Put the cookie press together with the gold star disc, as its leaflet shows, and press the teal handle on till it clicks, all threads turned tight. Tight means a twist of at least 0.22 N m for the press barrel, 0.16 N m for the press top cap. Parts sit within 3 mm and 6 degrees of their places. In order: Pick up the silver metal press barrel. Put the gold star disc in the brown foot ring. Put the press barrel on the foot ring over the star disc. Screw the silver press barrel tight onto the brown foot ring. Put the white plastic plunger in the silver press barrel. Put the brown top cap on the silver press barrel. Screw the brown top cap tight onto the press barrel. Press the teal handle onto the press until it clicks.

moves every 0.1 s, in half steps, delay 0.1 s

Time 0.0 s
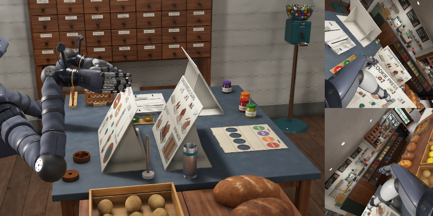C521 R462622635582506557557501418096t515488623i521606624m504606625r487607622l472604602e411679576 L439658763562518424429471436096t515512623i521394624m504394625r487393622l472396602e352712789

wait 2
Ri501500500r500489501l500498501
Ri502500500m501500500r500458494l502476507
Rm502500500r502436467l506446496
Rm502500500r503448447l507438468
Ri501500500r502477454l504461454
Rr501496475l502488462
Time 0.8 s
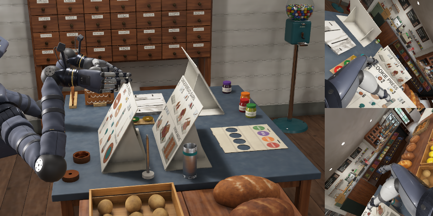C521 R462622635582506557557501418096t515488623i523606624m506606625r489543592l477551599e411679576 L439658763562518424429471436096t515512623i521394624m504394625r487393622l472396602e352712789

Rr500500493l500501485
Rt500501500i500499500m500499500r500499497l501500495
R503502500496496505500t500509501i500488501m500491500r500500498l500500497
R510506503490488513500t500511501i500485501m500488500
R529520508480478523500t500513501m500488500l500500499
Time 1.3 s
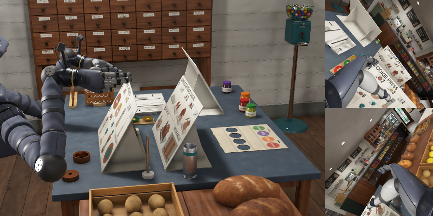C521 R462622635581508558558501418096t515490623i524602625m506604625r490540567l479539561e411679576 L439658763562518424429471436096t515512623i521394624m504394625r487393622l472396602e352712789

R554542514470468533500t500505500m500495500
R574562521463462537500t500505500m500495500
R588576528460460536500t500508500i500496500m500496500r500500499l501500499
R595582530457460533500t500502500i501500500m500497500r500501500l501500500
R596584532456462529500i500501500
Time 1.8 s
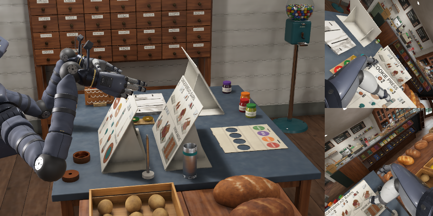C521 R478638641551550570581501441069t515505624i524588625m506590625r490540566l479539559e411675575 L439658763562518424429471435096t515512623i521394624m504394625r487393622l472396602e352712789

R593586532454464523500r500500501
R591588533455464520500e499374516
R591588533454466518500e515366542
R593590534453466514500
R591592536452464510500
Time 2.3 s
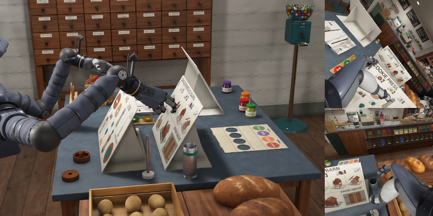C521 R499660648518581555595501468072t515504624i524590625m506590625r490540566l479539560e410649578 L439658763562518424429471435096t515512623i521394624m504394625r487393622l472396602e352712789

R589594537449462506500
R581592536447462503500
R567586534449464499500
R547568524458470498500
R525546516469478496500
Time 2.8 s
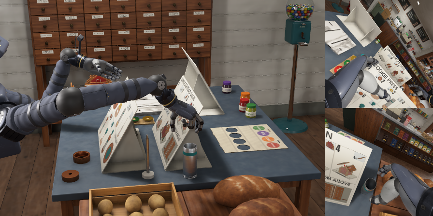C521 R520685656499599516600501502072t515504624i524590625m506590625r490540566l479539560e427635605 L440658763562518424430471435096t515512623i521394624m504394625r487393622l472396602e352712789

R511530507482488496500
R501522502
R500514500497498500500
hold
R500500500500500500500
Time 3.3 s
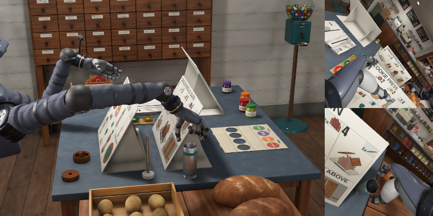C521 R524693657500600500599500513072t515504624i524590625m506590625r490540566l479539560e431636612 L439658763562518424429471435096t515512623i521394624m504394625r487393622l472396602e352712789

hold
hold
R498510501
R497526502
R498538501
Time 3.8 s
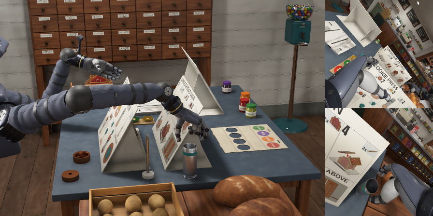C521 R524695658500600500599500513072t515504624i524590625m506590625r490540566l479539560e431637612 L439658763562518424429471436096t515512623i521394624m504394625r487393622l472396602e352712789

R500538500502502499500
R498536501
R498532501
R500524500
hold
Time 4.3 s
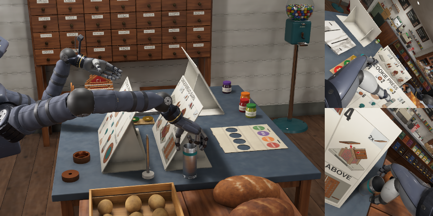C521 R524703658500600501599500512072t515504624i524590625m506590625r490540566l479539560e432639611 L439658763562518424429471436096t515512623i521394624m504394625r487393622l472396602e352712789

hold
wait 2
Rt500501500i500499500m500499500
Rt500506500i500495500m500495500
hold
Rt500505500i500495500m500495500
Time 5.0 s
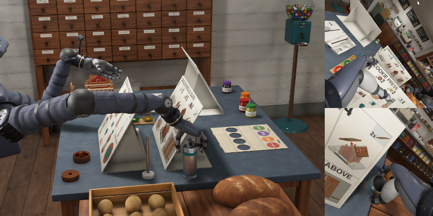C521 R524705658500600501599500512069t515505624i524589625m506589625r490540566l479539560e433640611 L439658763562518424429471436096t515512623i521394624m504394625r487393622l472396602e352712789

Rt500505500i500495500m500495500
Rt500505500i500495500m500495500
Ri500495500m500495500
Rt500504500i500495500m500495500
Rt500504500i500495500m500495500
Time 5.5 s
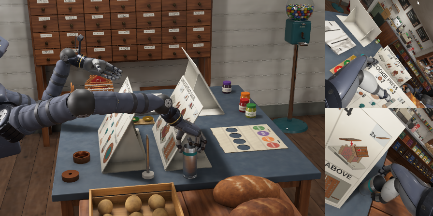C521 R524705658500600501599500512052t515513624i524580625m506580625r490540566l479539560e433640611 L439658763562518424429471436096t515512623i521394624m504394625r487393622l472396602e352712789

Rt500499500i500495500m500495500
Rt500506499i500497499m500497499r500500499
Rt501518498i499493499m500493498r500500497l500500498
Rt502530494i499489498m500490497l500500497
R500490500t502530493i499487498m500488496r500500497
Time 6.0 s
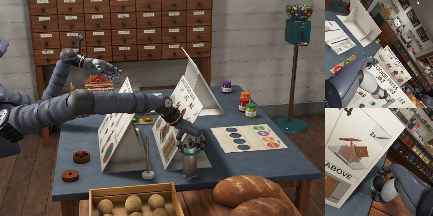C521 R524705658500600501599500512048t515514624i524577625m506577625r490540565l479539559e433640611 L439658763562518424429471436096t515512623i521394624m504394625r487393622l472396602e352712789

R498474501t502530493i499484497m500485496r500500497l501500497
R498462501r500500497
R498462501r500500497l501501498
R500472500t503529493r500500497l500500498
hold
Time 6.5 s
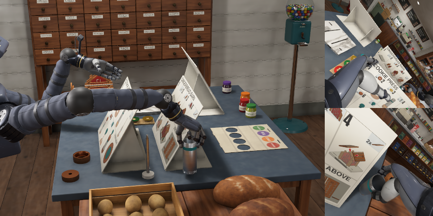C521 R523699658500600501599500512046t515516624i524577625m506576625r490540561l479539555e432638611 L439658763562518424429471436096t515512623i521394624m504394625r487393622l472396602e352712789

Rm500487496r500501497l500500498
hold
hold
R498494501r499501499l500501499 L498496501
R498486501e500488500 L498486501e500488500
R500474500e500474500 L500474500e500474500
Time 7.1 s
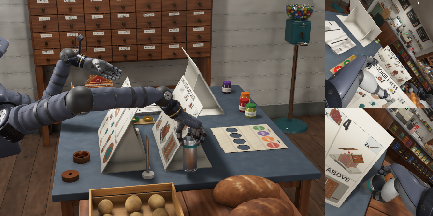C521 R524697658500600501599500512046t515516624i524577625m506576625r490541557l479540552e431637611 L439658763562518424429471436096t515512623i521394624m504394625r487393622l472396602e352712789

R499462498r500501499l500501499e500464500 L499462498e500464500
R499452498e500460500 L497454500e503456500
R498446501e499456498 L497448500e504450502
R498452501e500456500 L500452500e501454502
R499458498e500458500 L500458500e500458500
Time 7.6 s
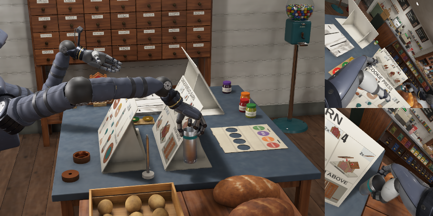C521 R524687658500600501599500512046t515516624i525577625m506576625r490542556l478541551e431628611 L439647763562518424429471436096t515512623i521394624m504394625r487393622l472396602e353702789

R500458500t504529492r500501500e500458500 L500460500e500460500
R500456500e500458500 L498458501e500460500
R498458501e500458500 L498460501e499460498
R497456500e500456500 L498456501e500458500
R498458501e500458500 L499458498e500460500
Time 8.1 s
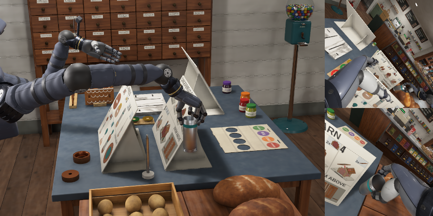C521 R524675658500600501599500512046t516516624i525578625m506576625r490543556l478542551e431617611 L439636763562518424429471436096t515512623i521394624m504394625r487393622l472396602e353691789

R500458500e500460500 L499460498e500460500
R500460500e500460500 L500462500e497462500
R500456500e500458500 L500456500e500458500
R498456501e500458500 L498458501e500458500
R497456500e500458500 L498458501e500458500
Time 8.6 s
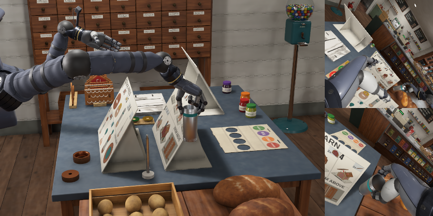C521 R524663658500600501599500512046t516516624i525578625m506576625r490543556l478541551e431603611 L439623763562518424429471436096t515512623i521394624m504394625r487393622l472396602e353678789

R499458498e500458500 L498460501e498460501
R500466500e500460500 L499466498e496464498
R500478500e503468500 L499478498e493476498
R498490501
hold
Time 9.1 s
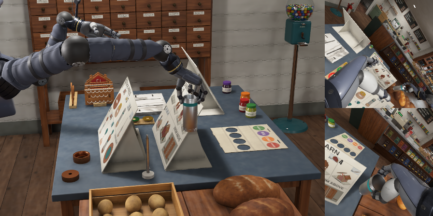C521 R524655658500600501599500512046t516516624i525578625m506576625r490543556l478541551e432595611 L439615763562518424429471436096t515512623i521394624m504394625r487393622l472396602e352670789

hold
hold
hold
hold
B500500494
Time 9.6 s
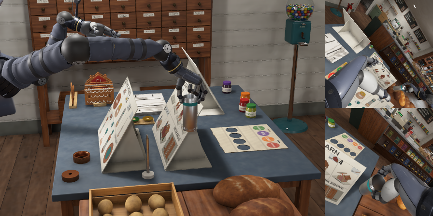C521 R524655658500600501599500512046t516516624i525578625m506576625r490543556l478541551e431595611 L439615763562518424429471436096t515512623i521394624m504394625r487393622l472396602e352670789

R500498500 B500500483
L500498500 B500500469
R499500493500500500500 L501498494 B500500457
B500500446
R498498494 L501498494 B500500438
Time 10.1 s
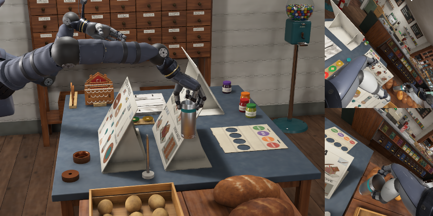C521 R520655637500600500600500502046t516516624i525578625m506576625r490543556l478541551e426595602 L447615751554518418423471443096t515512623i521394624m504394625r487393622l472396602e360670786

B500500431
R499498498 L499498498 B500500426
R499498498 B500500422
R498498497 B500500421
B500500422
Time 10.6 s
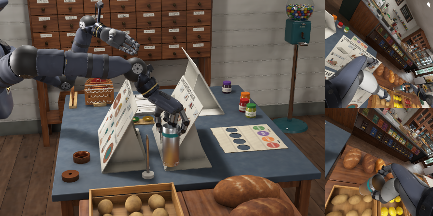C521 R501655585500600500597500475046t516516624i525578625m506576625r490543556l478541551e402595577 L461615713531518406411471465096t515512623i521394624m504394625r487393622l472396602e386670771

B500500426
B500500431
B500500438
R501496504 B500500447
B500500458
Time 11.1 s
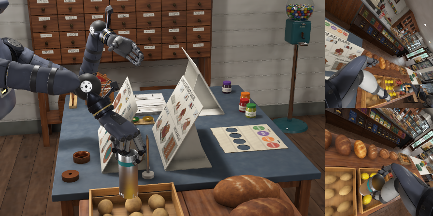C521 R468655538501600500587500450046t516516624i525578625m506576625r490543556l478541551e367595557 L464615673504518402405471491096t515512623i521394624m504394625r487393622l472396602e410670746

R501498504 L501500504 B500500469
R502498506 L501500507 B500500481
hold
R504498505
L501500504
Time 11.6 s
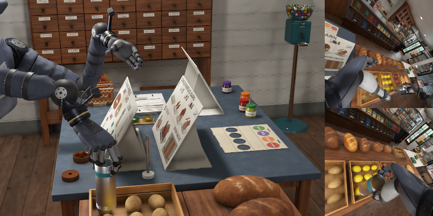C521 R459655529501600500583500445046t516516624i525578625m506576625r490543556l478541551e359595554 L464615664498518402404471497096t515512623i521394624m504394625r487393622l472396602e414670740

Rt502529493i497483497m500487497
hold
hold
hold
Lr500504501
Li501500500m501500500r500524499l501512505
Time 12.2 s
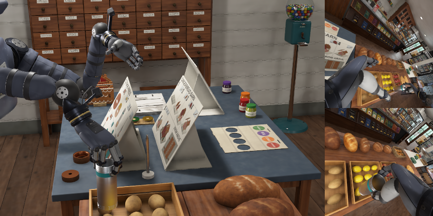C521 R460655530501600500583500445046t516516624i523578625m506576625r490543556l478541551e360595554 L464615664498518402404471497096t515512623i521394624m504394625r487393622l472396602e414670741

Li502500500m502500500r501558481l504543504
Lr502560455l507563481
Li502500500r503540449l506551456
Ll503524456
Lr501501487l500502474
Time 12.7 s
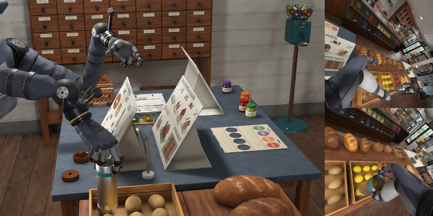C521 R460655530501600500583500445046t516516624i523578625m506576625r490543556l478541551e360595554 L464615664498518402404471497096t515512623i523395624m506394625r489459582l478459587e414670741

Lr500500497l500500494
R494498502 L501494502502502499500t500495501i500509501m500506500r500499496l501499497
R476496506t501529493 L509478505507504499500t500488501i500515501m500512500
R455494510 L516464518516510498500i500514500m500512500
R431490516500498500500 L526458546526518495500t500489500i500504500m500511500l500500499
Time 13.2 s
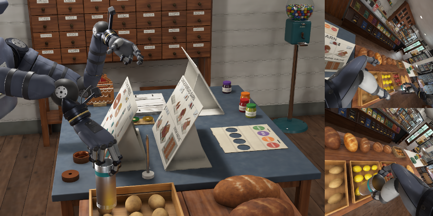C521 R458655530501600500583500445046t516516624i523578625m506576625r490543556l478541551e357594553 L465614665497520402404471497090t515507624i524403626m506399625r490460567l479461560e415667741

R415488521500496500500 L532462577532524493500i500502500m500505500
R408488526500494500500 L533480604534526491500t500497500i500502500m500501500
R408490531501492502500 L530502616534524489500t500492501i500506500m500503500r500500499l500500499
R410492534501488502500 L528520618531522488500t500499500i500501500m500502500r500500501l501500500
R413494535501484502500 L526530612530522489500i500499500l500500501
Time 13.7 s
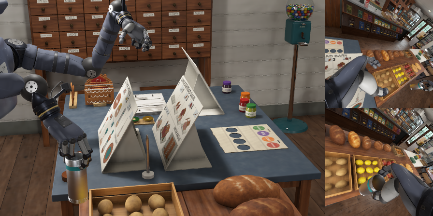C521 R434652536501600500586499449046t515516624i523577625m506576625r490543556l478541551e329602544 L473609689479550416403477511067t515494625i524413625m506410625r490460565l479461559e420647755

R420496534501482502500 L520534601525520490500r500500501l500500501
R431496536500480503500 L516534589523516490500
R434498546500476503500e498682497 L516540589521516488500
R429500552500470503500e507668512 L518550598523518487500e479488554
R423506557500466503500e498628524 L517558606525518486500e474490561
